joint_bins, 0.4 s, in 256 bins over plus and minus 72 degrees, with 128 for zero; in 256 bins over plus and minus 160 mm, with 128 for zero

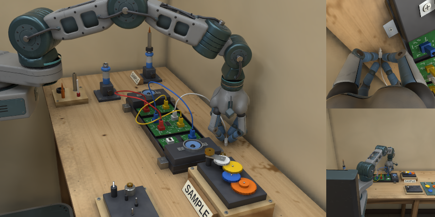R joints 35 -7 64 54 -14 61 -121, 681 -293 805, 6 10 -99, -28 96 8, 20, tips 0 -21 156, 19 0 156, 0 18 156, -18 0 156. Torso joints 574. Base. Camera 181 -1133 1359, 30 84 -45, 94 -33 3

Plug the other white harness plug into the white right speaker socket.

128 127 124 131 130 127 127 25 128 131 128 126 128 129 128 126 129 129 128 130 128 128 128 128
